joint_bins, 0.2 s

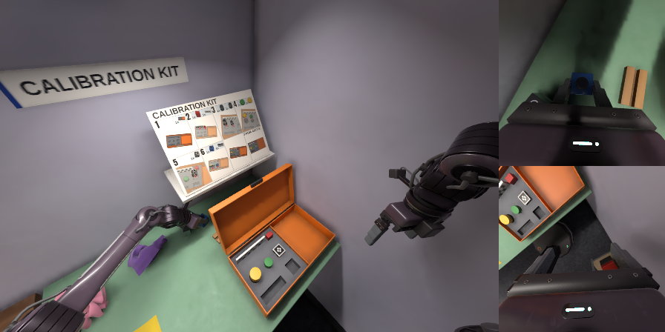R joints 23 125 -23 131 -71 26 122, 303 -413 323, 0 0 -100, 0 -100 0, 110. L joints 33 29 -39 68 -45 -25 40, 627 146 42, 45 -37 -81, -64 -77 0, 41. Torso joints 798. Base. Head -9 39. Camera 140 -14 740, 77 -12 -63, -15 -99 0

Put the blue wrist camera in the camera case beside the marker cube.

128 128 128 128 128 128 128 255 128 128 128 127 128 128 128 72 128 128 128 128 128 128
